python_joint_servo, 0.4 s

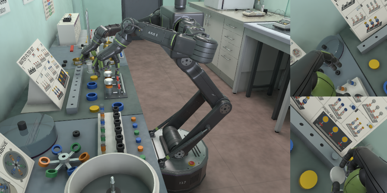R joints 62 45 -67 102 45 -68 44, 548 -173 870, 1 -1 -100, 98 21 1, 21, tips 17 22 107, 17 71 108, 6 44 66, -10 40 59, -21 41 53. L joints 99 83 -87 121 74 -71 40, 443 352 1015, 0 0 -100, -100 1 0, 62, tips 15 -8 124, 24 -85 126, 6 -86 125, -10 -40 66, -22 -39 59. Torso joints 389. Base. Camera 456 1321 1409, -16 -87 -47, -98 18 1
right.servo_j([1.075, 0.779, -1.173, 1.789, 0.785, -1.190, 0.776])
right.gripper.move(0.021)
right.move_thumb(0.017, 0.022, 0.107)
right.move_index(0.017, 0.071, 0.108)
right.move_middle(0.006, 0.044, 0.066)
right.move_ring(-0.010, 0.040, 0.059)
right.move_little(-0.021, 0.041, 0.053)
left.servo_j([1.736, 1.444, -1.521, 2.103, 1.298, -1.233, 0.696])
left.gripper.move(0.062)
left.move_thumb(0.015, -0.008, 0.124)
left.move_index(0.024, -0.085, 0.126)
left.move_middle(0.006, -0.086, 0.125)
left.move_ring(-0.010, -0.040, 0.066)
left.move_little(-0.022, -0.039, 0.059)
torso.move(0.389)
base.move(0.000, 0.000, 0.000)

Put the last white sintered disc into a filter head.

right.servo_j([1.095, 0.858, -1.195, 2.075, 0.865, -1.234, 0.762])
right.gripper.move(0.006)
right.move_thumb(0.016, 0.025, 0.105)
right.move_index(0.018, 0.066, 0.106)
right.move_middle(0.006, 0.045, 0.065)
right.move_ring(-0.010, 0.043, 0.057)
right.move_little(-0.021, 0.042, 0.052)
left.servo_j([1.738, 1.441, -1.520, 2.101, 1.299, -1.235, 0.695])
left.move_middle(0.006, -0.085, 0.125)
left.move_ring(-0.010, -0.040, 0.065)
left.move_little(-0.021, -0.039, 0.058)
torso.move(0.388)
